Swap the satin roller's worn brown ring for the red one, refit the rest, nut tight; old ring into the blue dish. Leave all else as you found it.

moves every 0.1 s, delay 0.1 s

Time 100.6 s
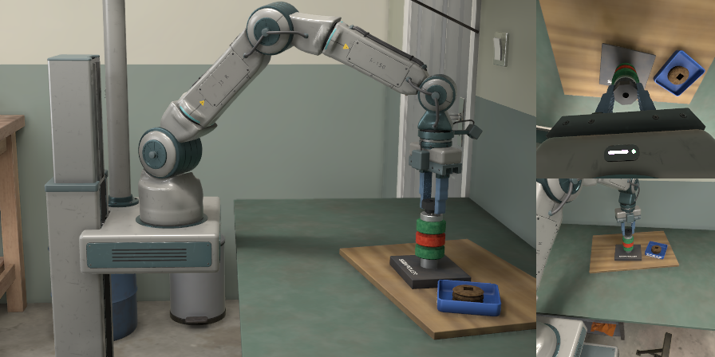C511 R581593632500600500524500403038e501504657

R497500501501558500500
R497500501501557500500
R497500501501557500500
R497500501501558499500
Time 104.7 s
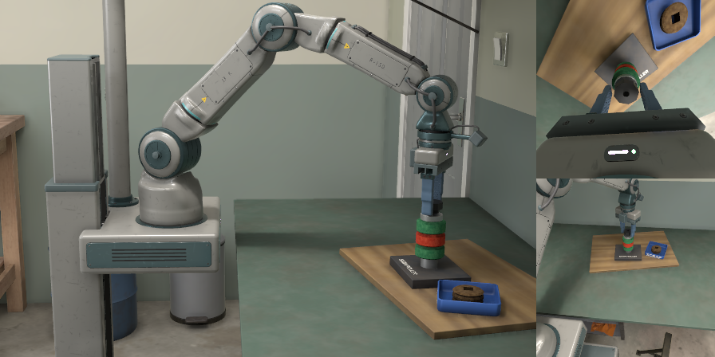C511 R580593632500600500473500404051e501504659

R499500500500442500500
R499500500500442500500
R499500499500443500500
R499500500500443500500
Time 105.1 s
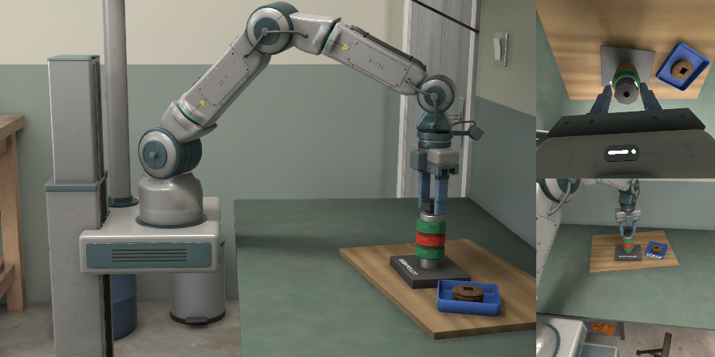C511 R580593632500600500552500414051e500505654

R499500500500443499500
R499500500500443499500
R498500500500443500500
R499501500500442500500
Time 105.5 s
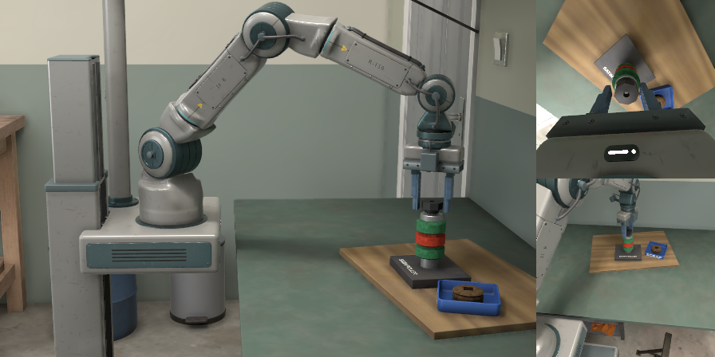C511 R580593632500600500598500479051e498506649

R499500499500442499500
R499500499500446499500
R499500500500452499500
R499500500500466500500
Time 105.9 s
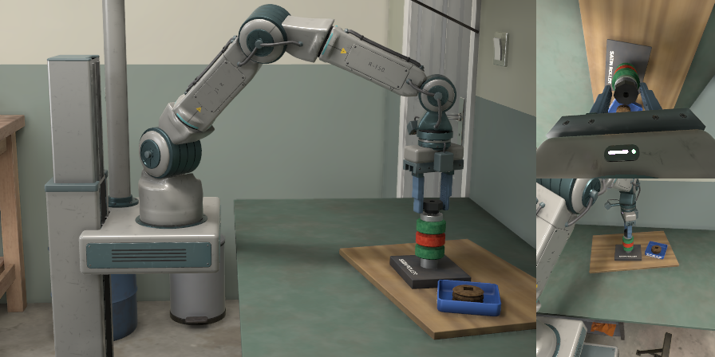C511 R580593632500600500584500554051e496508643

R499500500500483500500
hold
hold
R499500499500500500460
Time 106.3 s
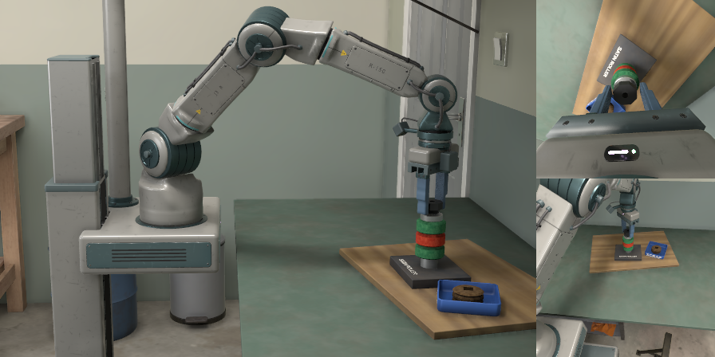C511 R580593632500600500569500572051e496508642

R499500499500500500460
R499500500500500500460
R499500500500500499490
R499500500500509500490
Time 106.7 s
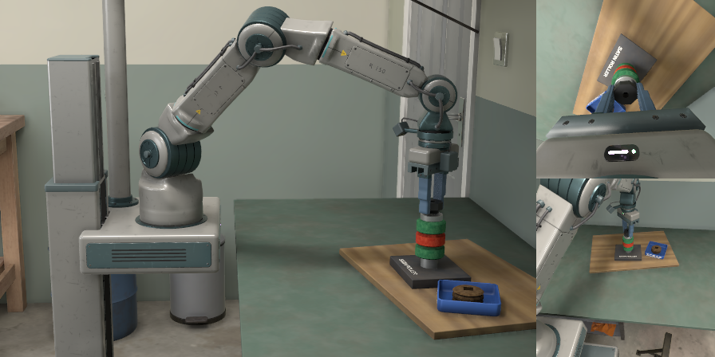C511 R580593632500600500569500572038e496508642

R499500500500525500490
R499500500500540500500
R499500500500551500500
R499500500500556500500
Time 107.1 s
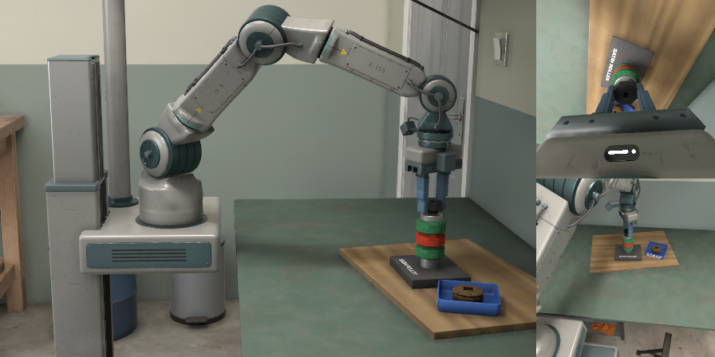C511 R580593632500600500592500540038e497507646

R499500500500557500500e506498511
R498500500500557500500
R498500500501558500500
R498500500500558501500
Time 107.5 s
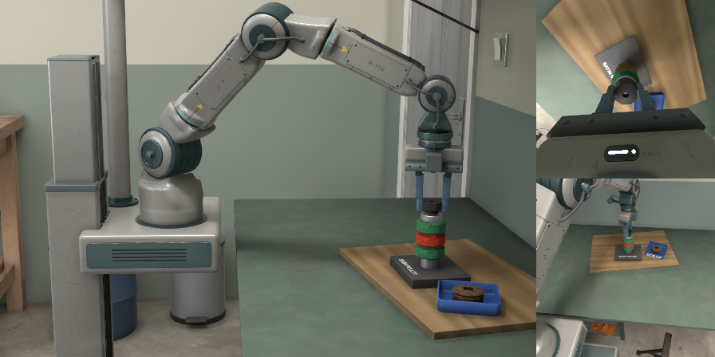C511 R580593632500600500592500461038e498505651

R498500500501557501500
R498500500501557500500
R497500500501558500500
R497500501501558500500
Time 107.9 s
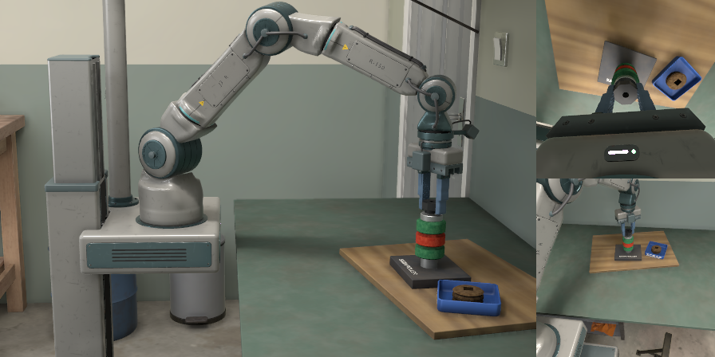C511 R580593632500600500534499406038e501504657

R497500501501557500500
R497500501501557500500
R497500501501558500500
R497500501501558500500
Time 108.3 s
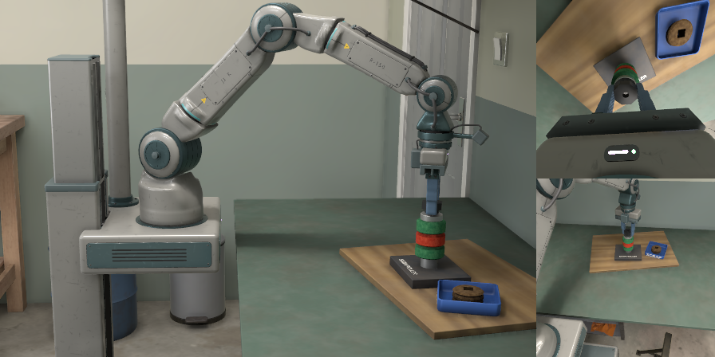C511 R580594632500600499455499411038e503504663

R497500501501557500500
R498500502501557499500
R498500502501558499500
R498500502501558499500
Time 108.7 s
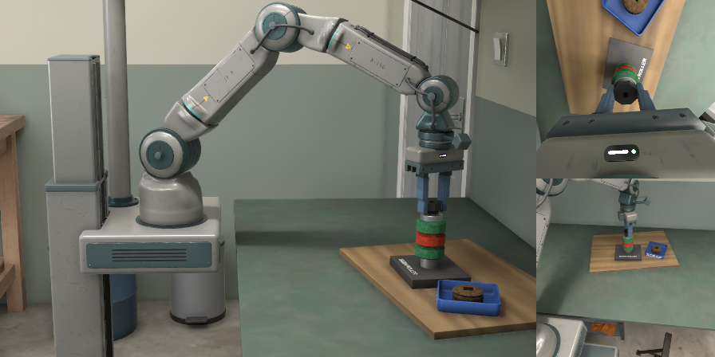C511 R580594632499600499404499472038e505505668

R498500502501557499500
R499500502501557499500
R499500502500557499500
R499500501500558499500
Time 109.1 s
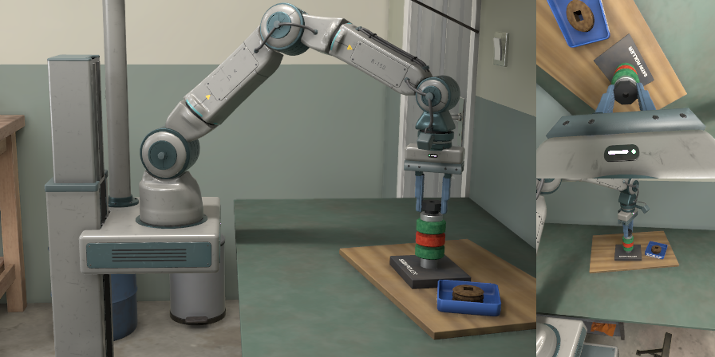C511 R580594632499600500414499551038e508506673

R499500501500558498500
R499500501500554499500e505503510
R500499501500548499500
R500499501499534499500
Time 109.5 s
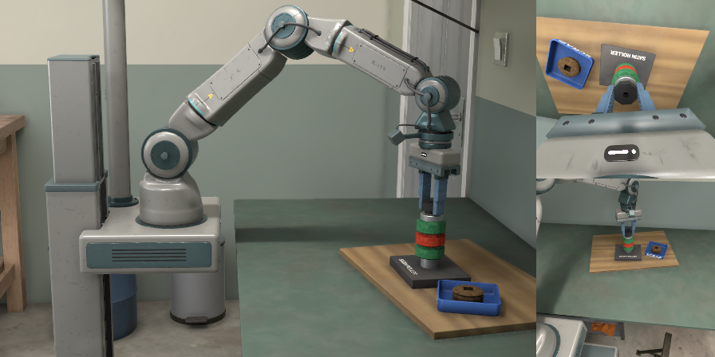C511 R580594632499600501476499597038e510508678

R500499501499517499500
hold
hold
R500499500499499499512
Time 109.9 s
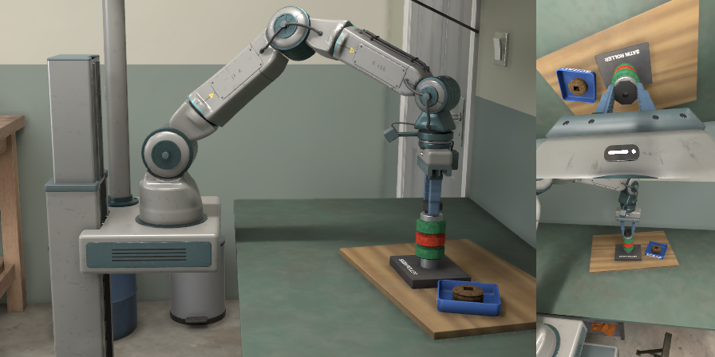C511 R580594632499600501499499600038e511508679

hold
R499500500499497499500
R499501499500484500500
R499500499500467500500
